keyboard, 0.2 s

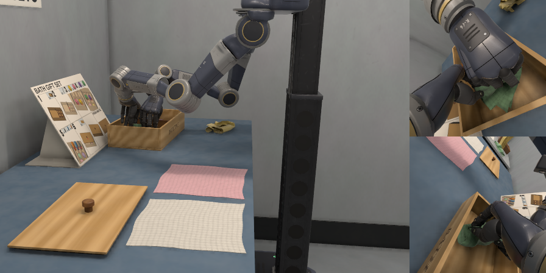R -197 413 1653, -10 99 2, -19 0 -98, 0, tips 15 37 124, 22 51 126, 6 51 126, -13 47 122, -28 49 109. L -284 404 1671, -11 99 2, -19 0 -98, 0, tips 16 -38 124, 21 -53 126, 8 -50 126, -13 -47 122, -27 -48 110. Base. Camera 475, 0 26 97, 100 -2 0

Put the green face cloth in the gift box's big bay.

R> d3 f1 w11 l1 L> d3 f3 w11 l1
